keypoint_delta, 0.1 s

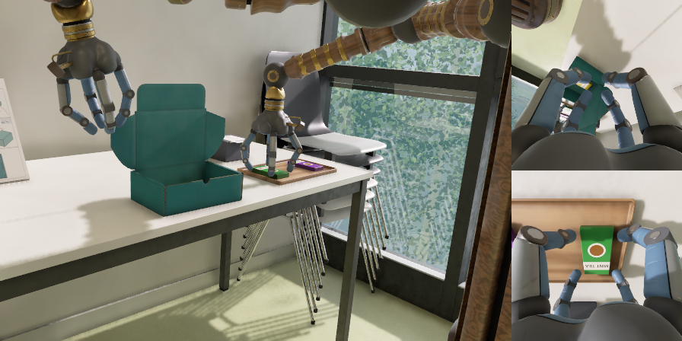R 68 355 1479, 0 100 -1, -100 0 -2, 105, tips 0 -63 179, 63 0 179, 0 63 178, -63 0 179. L -315 173 1023, 19 96 18, -81 26 -52, 36, tips 0 28 179, 28 0 179, 0 -28 179, -27 0 179. Base. Camera 1128, 2 24 97, 100 -6 0

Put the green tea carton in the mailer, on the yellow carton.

R500507500503500500494500500t500500500i500500500m500500500r500500500 L500500500497500497504498501t500500500i500500500m500500500r500500500 B500500500
